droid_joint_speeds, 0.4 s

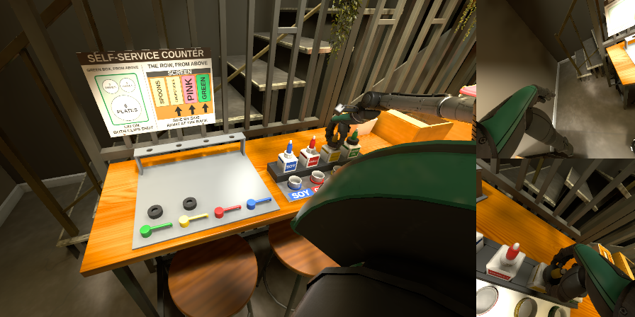R joints 60 106 -84 66 114 -36 -11, 277 -791 118, -1 0 -100, 82 -58 -1, 36, tips 14 20 125, 24 71 125, 6 71 125, -10 40 66, -21 39 60. L joints 22 118 24 99 117 -92 19, 324 376 537, 0 0 -100, -100 0 0, 96, tips 15 12 123, 21 -106 124, 4 -106 125, -13 -107 122, -28 -104 102. Torso joints 400. Base. Head -45 36. Camera 66 -62 524, 57 -57 -59, -71 -71 1

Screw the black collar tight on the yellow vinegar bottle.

[-0.50, 0.02, 0.43, 0.36, -1.46, -0.28, 2.52, 0.79, 0.003, 0.008, -0.004, -0.001, -0.008, -0.001, 0.000, -0.009, -0.002, 0.000, 0.000, -0.009, 0.002, 0.003, -0.008, 0.02, -0.01, 0.00, 0.00, 0.00, -0.01, 0.00, 0.00, 0.000, 0.000, 0.000, 0.000, 0.000, 0.000, 0.000, 0.000, 0.000, 0.000, 0.000, 0.000, 0.000, 0.000, 0.000, 0.000, 0.000, 0.000, 0.000, 0.00, 0.00]
